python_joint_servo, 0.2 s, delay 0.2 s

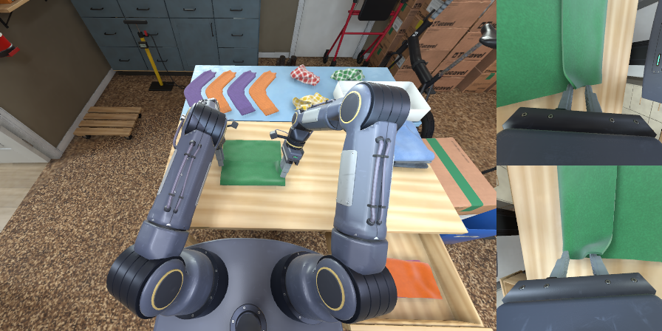R joints -9 57 -12 83 6 63 -90, 464 -125 836, -38 23 -90, 93 5 -38, 39. L joints -20 79 -47 56 35 95 -103, 502 130 833, -58 -19 -79, -81 6 58, 22. Torso joints 527. Base. Camera 44 2 1527, 54 2 -84, 3 -100 0
right.servo_j([-0.155, 0.991, -0.214, 1.448, 0.103, 1.104, -1.569])
right.gripper.move(0.039)
left.servo_j([-0.347, 1.376, -0.824, 0.980, 0.617, 1.658, -1.798])
left.gripper.move(0.022)
torso.move(0.527)
base.move(0.000, 0.000, 0.000)

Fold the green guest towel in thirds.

right.servo_j([-0.159, 1.013, -0.235, 1.312, 0.073, 1.168, -1.546])
left.servo_j([-0.346, 1.382, -0.862, 0.878, 0.631, 1.662, -1.763])
left.gripper.move(0.026)
